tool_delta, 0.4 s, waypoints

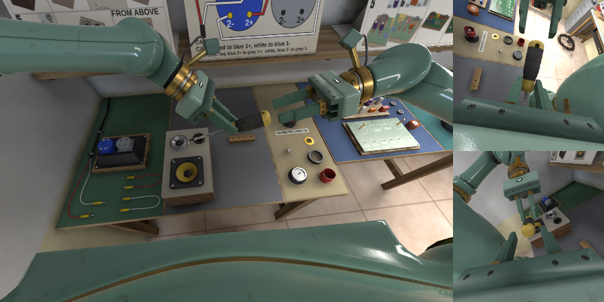R 116 263 256, -93 34 -10, 0 28 96, 48. L 11 298 247, 71 68 -18, -4 -22 -97, 25. Base. Head -5 59. Camera 597, 0 86 51, 100 0 0

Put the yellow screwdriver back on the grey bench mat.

R502500451500499501500 L495472487509479574475 B500501500 E503499
